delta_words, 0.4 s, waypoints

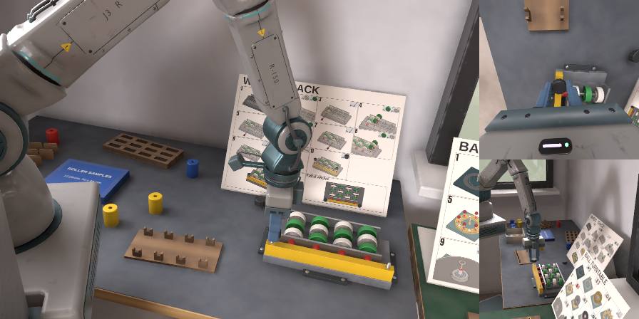R 109 566 712, 0 100 0, 10 0 99, 28. Base. Camera 648, 3 50 87, 100 -7 0

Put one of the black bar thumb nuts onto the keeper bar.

R down 10 close 11 B500500500
